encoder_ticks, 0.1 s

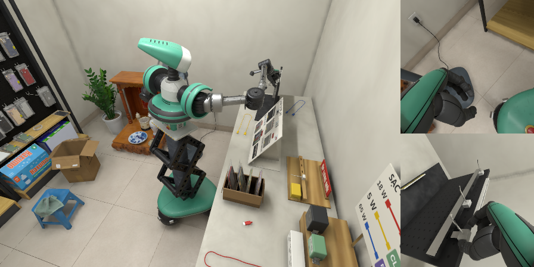R joints 96 50 -80 81 61 -66 -3, 654 -311 1150, 22 -46 -86, 89 46 -1, 9, tips 15 31 124, 15 65 125, 6 45 63, -10 43 57, -22 41 52. L joints 3 52 -65 82 -4 -23 95, 225 275 557, -24 -23 -94, -94 -18 28, 17, tips 15 -31 124, 24 -62 125, 6 -62 125, -10 -40 66, -21 -39 60. Torso joints 322. Base. Camera -621 -959 1828, 50 59 -63, 73 -68 -5
3138,2615,1134,2975,2736,1294,2014,9,15,31,124,15,65,125,6,45,63,-10,43,57,-22,41,52,2079,2641,1305,2983,2004,1789,3127,17,15,-31,124,24,-62,125,6,-62,125,-10,-40,66,-21,-39,60,322,0,0,2048

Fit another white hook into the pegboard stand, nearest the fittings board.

3133,2618,1134,2980,2732,1300,2017,0,16,38,122,16,57,123,6,46,62,-11,43,56,-21,41,51,2079,2641,1305,2982,2004,1791,3127,17,15,-31,124,24,-62,125,6,-62,125,-10,-41,66,-21,-39,60,322,0,0,2048
